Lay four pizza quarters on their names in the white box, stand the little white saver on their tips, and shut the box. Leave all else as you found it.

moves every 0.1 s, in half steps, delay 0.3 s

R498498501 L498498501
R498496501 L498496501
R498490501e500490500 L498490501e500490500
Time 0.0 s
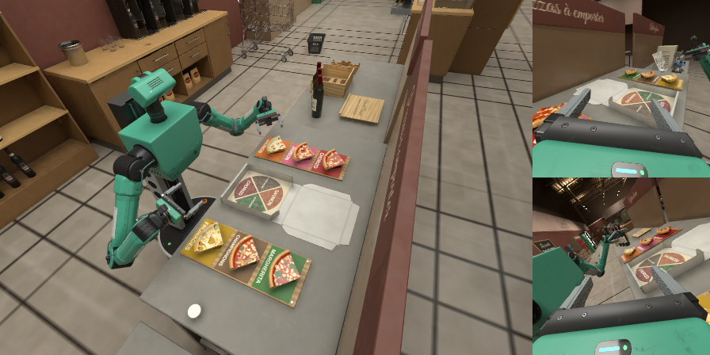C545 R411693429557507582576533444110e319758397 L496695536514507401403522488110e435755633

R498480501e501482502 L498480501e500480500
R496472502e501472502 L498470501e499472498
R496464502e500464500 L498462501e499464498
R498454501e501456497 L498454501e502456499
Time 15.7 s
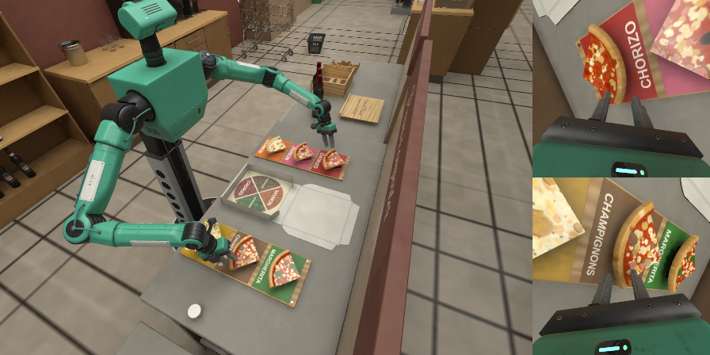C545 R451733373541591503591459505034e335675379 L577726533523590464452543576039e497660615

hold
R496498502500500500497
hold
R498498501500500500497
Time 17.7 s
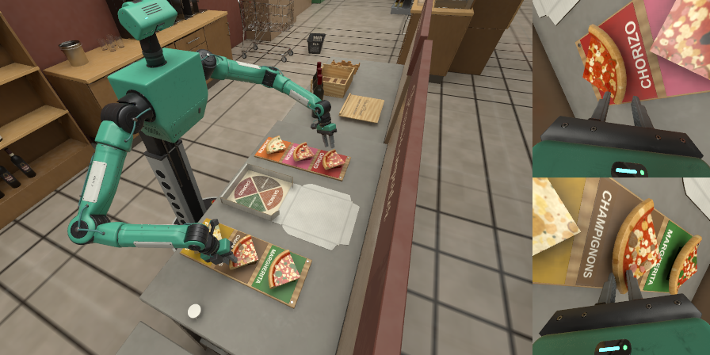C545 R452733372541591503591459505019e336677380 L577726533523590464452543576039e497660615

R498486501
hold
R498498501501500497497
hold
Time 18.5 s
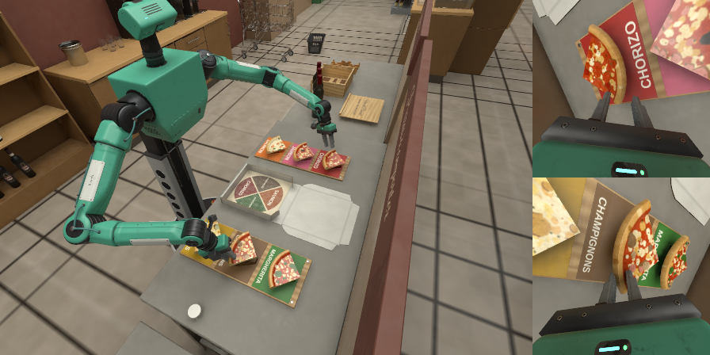C545 R452727372542591503591458505018e336674378 L577726533523590464452543576039e497660615

R500488509500504500497
R502480521500508500500
R506474544500516500500
R513474570500524500500
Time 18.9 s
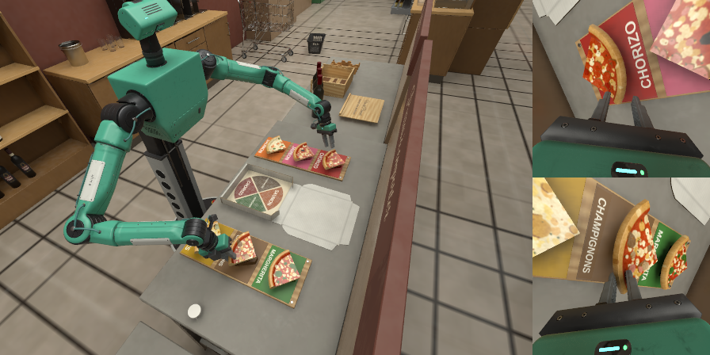C545 R452727373541591503591459504018e336674378 L577726533523590464452543576039e497660615

R519482596500534500497e535558534
R525490615502542499500e551580553
R526494623502544499500e566588565
R526496626500546500500e578588575 L498498501
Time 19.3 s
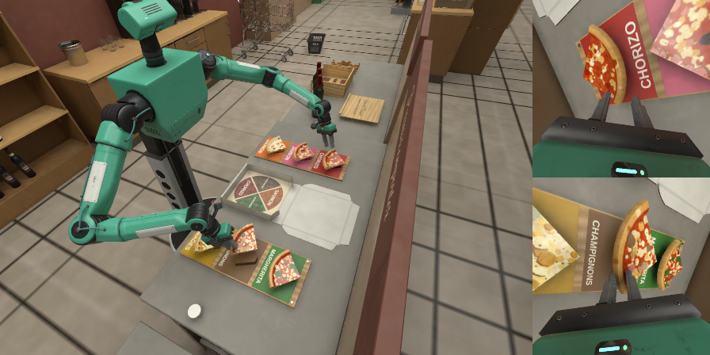C545 R454722384541591496591459492017e338677379 L577726533523590464452543576039e497660615

R524496627500546500500e589576574
R524494627502546499497e600544548
R525496629502546499500e613516524
R524498627503546501500e628494509
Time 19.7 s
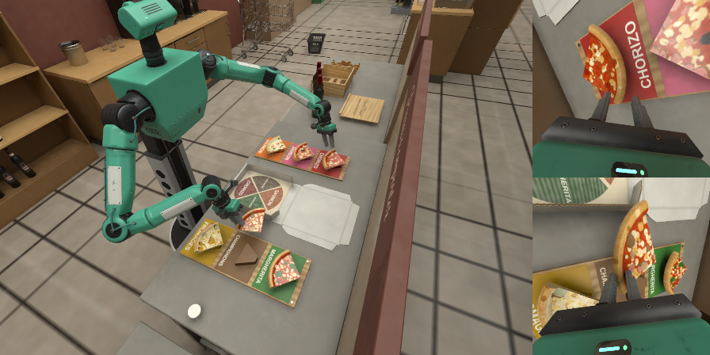C545 R460721410537591483583459462017e351695393 L577726533523590464452543576039e497659615

R522500628507546501500e632494525
R522502628511546504500e625500549
R522502632513546504500e623496561
R522502632513546504500e630472549
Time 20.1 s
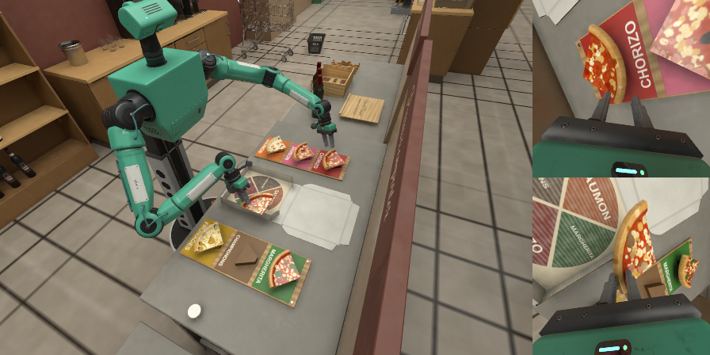C545 R466721437530591472566459436017e374700400 L577726533523590464452543576039e497659615

R521502630513546504497e638450538
R520502629513546504500e627446548
R521502626513548504500e604460568
R518506621513546503500e585468576
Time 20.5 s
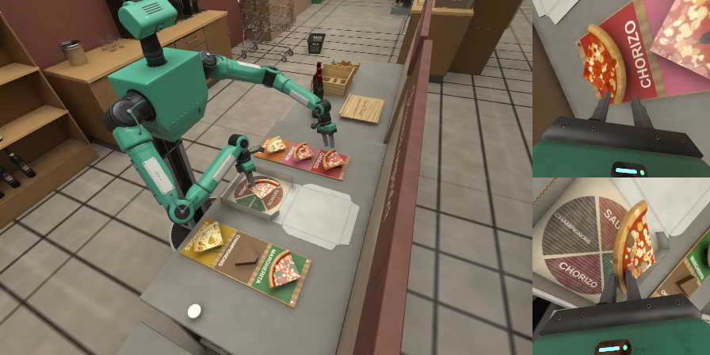C545 R471721466517594472541467415017e401698411 L577726533523590464452543576039e497659615

R513520597512534501500e562472556
R509532567509522500500e544474534
R503534532e527476509
R499528507e520476495
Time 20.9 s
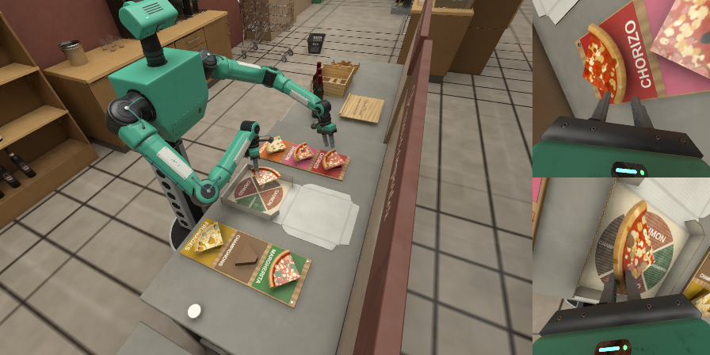C545 R475723492506597475511475404016e425689424 L577726533523590464452543576039e497659615

R496516497e510484493
hold
hold
hold
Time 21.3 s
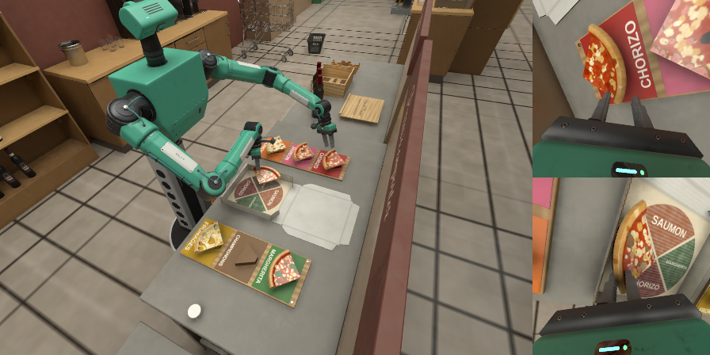C545 R477730498504597477505477403016e432683428 L577726533523590464452543576039e497659615

R497498499500500500500
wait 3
R497498499500500500497
hold
R496498497
hold
hold
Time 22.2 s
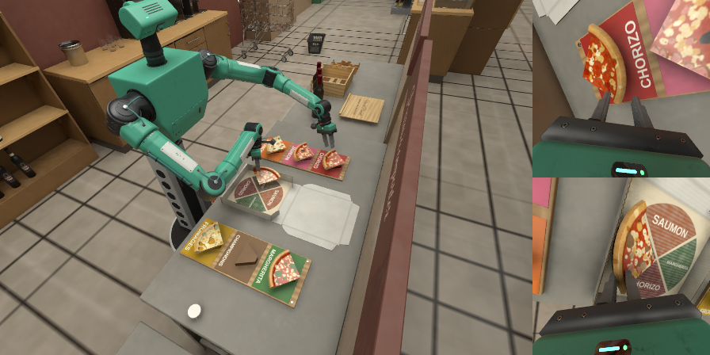C545 R476730498504597478505478403016e432683427 L577726533523590464452543576039e497659615

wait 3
R496510497e509490495
R496524496e512480489
R497534495499500498500e514476488
R496536497e514478493
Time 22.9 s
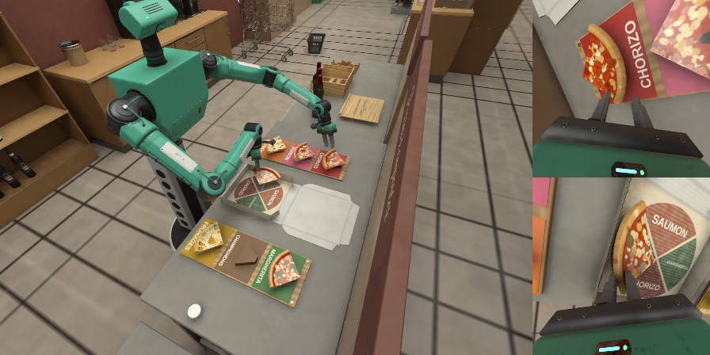C545 R476730498504597478505478403016e432683427 L577726533523590464452543576039e497659615

R496534497e505492497
R496530497e498504501
R496526497
R496518496
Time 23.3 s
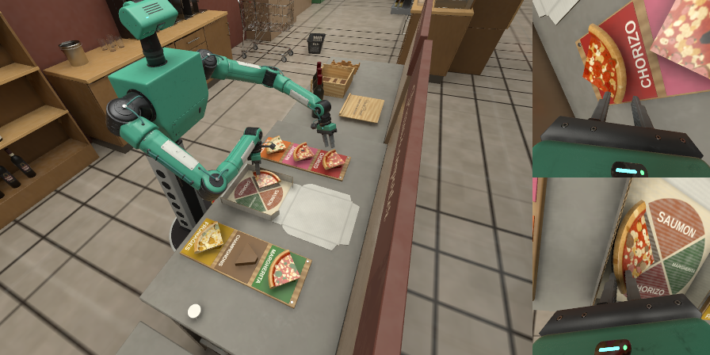C545 R476737497504597477505477403016e434679425 L577726533523590464452543576039e497659615

R496508497
hold
hold
R498498496502498499510
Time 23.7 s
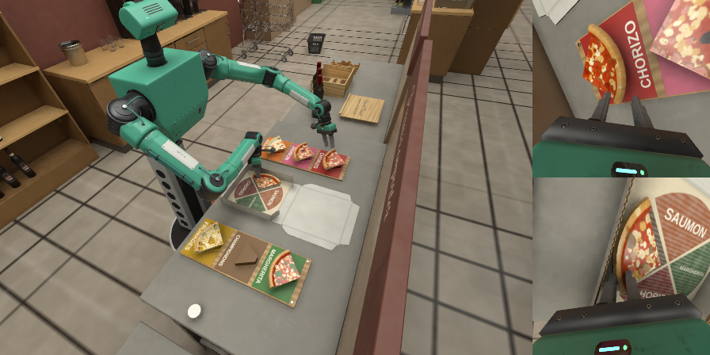C545 R476743497504597477505477403017e434680425 L577726533523590464452543576039e497660615

R499496494502498499508
hold
R497494499
R496484502
